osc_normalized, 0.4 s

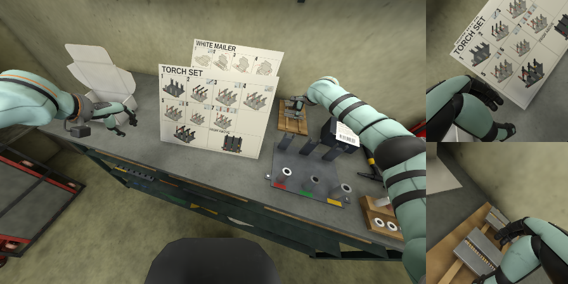R 696 -400 41, 0 0 -100, 95 -32 1, 66, tips 12 0 105, 18 78 105, 3 78 105. L 454 260 177, 8 -3 -100, -90 42 -8, 32, tips 13 -17 105, 18 -61 106, 3 -61 105. Base. Head 0 43. Camera 149 0 488, 63 0 -78, 0 -100 0

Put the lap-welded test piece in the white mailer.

[0.003, -0.001, -0.065, 0.000, 0.000, 0.000, -0.63, 0.000, 0.000, 0.000, 0.000, 0.000, 0.000, 0.000, 0.000, 0.000, 0.000, 0.000, 0.000, 0.000, 0.000, 0.000, 0.22, 0.000, 0.000, 0.000, 0.000, 0.000, 0.000, 0.000, 0.000, 0.000, 0.000, 0.000, 0.000, 0.000, 0.000]
